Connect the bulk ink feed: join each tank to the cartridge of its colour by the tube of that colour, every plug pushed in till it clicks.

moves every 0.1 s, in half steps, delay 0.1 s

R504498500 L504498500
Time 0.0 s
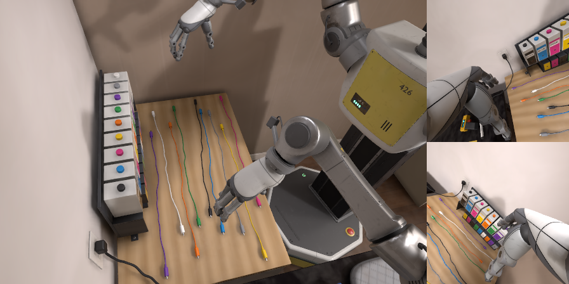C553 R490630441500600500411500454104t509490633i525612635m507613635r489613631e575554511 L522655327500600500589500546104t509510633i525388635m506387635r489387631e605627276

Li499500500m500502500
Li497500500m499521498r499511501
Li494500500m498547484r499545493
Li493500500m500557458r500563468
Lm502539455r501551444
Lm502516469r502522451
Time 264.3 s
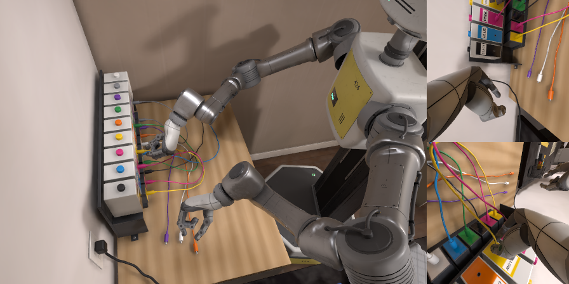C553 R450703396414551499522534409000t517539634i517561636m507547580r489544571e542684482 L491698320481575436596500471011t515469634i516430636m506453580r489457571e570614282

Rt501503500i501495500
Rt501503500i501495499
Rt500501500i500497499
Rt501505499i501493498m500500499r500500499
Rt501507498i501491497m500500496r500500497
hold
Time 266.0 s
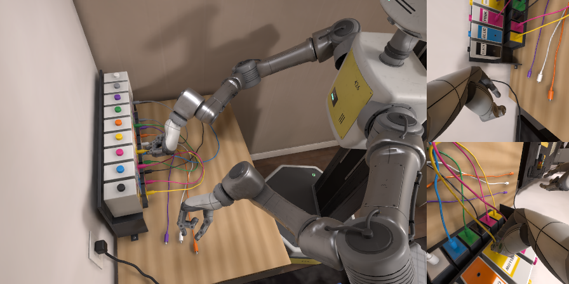C553 R450703396414551499522534409000t517540635i518556636m507548569r489546561e542684482 L491698320481575436596500471011t515469634i516430636m506453580r489457571e570614283

R504498503t501513496i502487496
Rt501514496i502487495r500501499
R506498503t501514496m500500499
Rt501510497i502490497
Rt500506498i501493498m500499501r500499501
Rt501508497i502491497m500499502r500499502
Rt501509497i501490497
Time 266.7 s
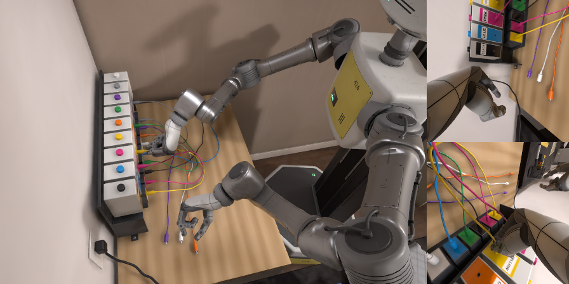C553 R451703396414551499522534409000t517540635i518557636m507548568r489546561e543684483 L491698320481575436596500471011t515469634i516430636m506453580r489457571e570614283

Rt501511497i501489496
Rt501512497i502488496m500501499r500500499
Rt502515496i503487495
Rt501515495i502487495r500501499
Rt501513496
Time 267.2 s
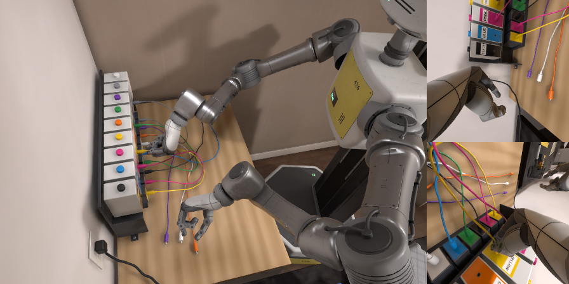C553 R451703396414551499522534409000t517542635i519556636m507549569r489546561e543684483 L491698320481575436596500471011t515469634i516430636m506453580r489457571e570614282

Rt501510497i501490496m500499501r500500501
Rt501510497m500499502r500499502
Rt501510497m500499503r500499502
Rt501511497i501489496
Rt501509497i501490497r500499501
R502498500t500502498i500499499m500500503r500499504
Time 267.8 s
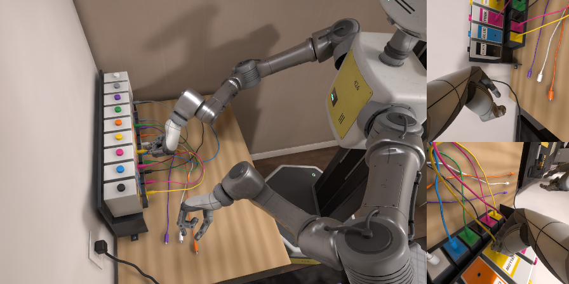C553 R451703396414551499522534409000t517542635i518556636m507548571r489546563e543684483 L491698320481575436596500471011t515469634i516430636m506453580r489457571e570614282

Rt499493499i499510500m500500506r500498507
R502496502t498490499i498515500m500500508r500499507
R508492501t498490500i498514500
R518484503t499495500i499507500m500500502
R532476505i500502500e505510507
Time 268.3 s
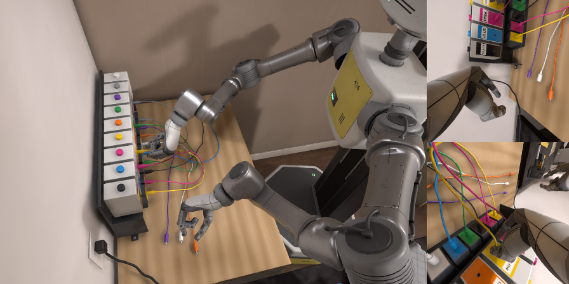C553 R451703396414551499522534409010t516532634i516569635m507547580r489544571e543684483 L491698320481575436596500471011t515469634i516430636m506453580r489457571e571614282

R546466507
R556462518498508500500
R563464541494520499500
R564474562490530499500
R558486577488534498500
